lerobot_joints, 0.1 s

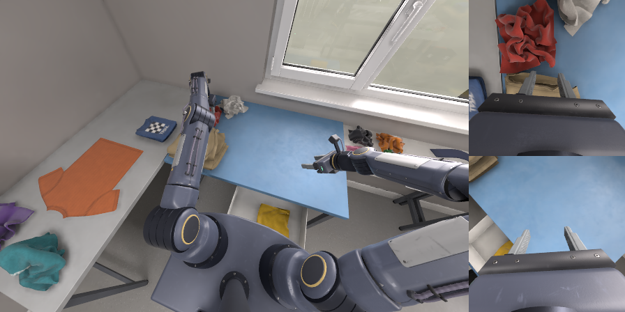R joints 17 27 9 112 20 22 -82, 497 -186 960, 37 44 -82, 77 -64 0, 70. L joints 7 75 -61 23 46 74 -27, 710 406 922, 20 0 -98, 0 -100 0, 44. Torso joints 553. Base. Camera 41 22 1555, 53 18 -83, 32 -95 0
{"right_j1.pos": 17.3, "right_j2.pos": 27.2, "right_j3.pos": 8.7, "right_j4.pos": 112.2, "right_j5.pos": 20.2, "right_j6.pos": 21.7, "right_j7.pos": -81.9, "right_grip.pos": 64, "left_j1.pos": 6.8, "left_j2.pos": 75.0, "left_j3.pos": -61.3, "left_j4.pos": 23.0, "left_j5.pos": 45.6, "left_j6.pos": 73.7, "left_j7.pos": -27.4, "left_grip.pos": 40, "t1.pos": 553.4, "forward.pos": 0.0, "left.pos": 0.0, "turn_left.pos": 0.0}

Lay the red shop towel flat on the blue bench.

{"right_j1.pos": 17.2, "right_j2.pos": 27.0, "right_j3.pos": 8.6, "right_j4.pos": 112.2, "right_j5.pos": 20.2, "right_j6.pos": 21.9, "right_j7.pos": -81.8, "right_grip.pos": 64, "left_j1.pos": 5.6, "left_j2.pos": 77.9, "left_j3.pos": -62.8, "left_j4.pos": 25.6, "left_j5.pos": 48.1, "left_j6.pos": 70.2, "left_j7.pos": -27.9, "left_grip.pos": 40, "t1.pos": 552.4, "forward.pos": 0.2, "left.pos": 0.0, "turn_left.pos": 0.0}
